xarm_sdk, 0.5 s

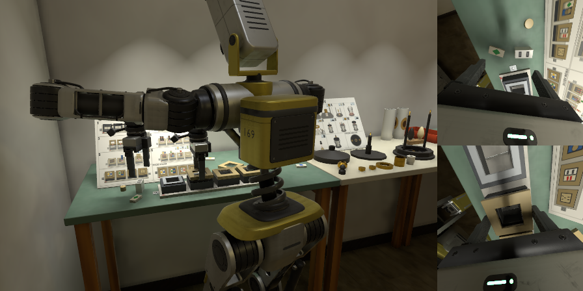R 293 64 63, 0 0 -100, 98 -22 0, 85. L 340 271 102, 0 0 -100, 77 -64 0, 100. Base. Camera -609 461 429, 85 -45 -26, -48 -88 -2
right.set_servo_cartesian([293.1, 63.7, 63.2, -179.8, -0.1, 77.4])
right.set_gripper_position(657)
left.set_servo_cartesian([340.5, 270.6, 102.3, -179.7, 0.0, 50.5])
left.set_gripper_position(771)
base.move(0.0, 0.0, 0.0)

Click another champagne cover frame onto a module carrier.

right.set_servo_cartesian([293.4, 63.7, 48.8, -179.8, -0.1, 77.4])
right.set_gripper_position(572)
base.move(0.1, 0.0, 0.0)
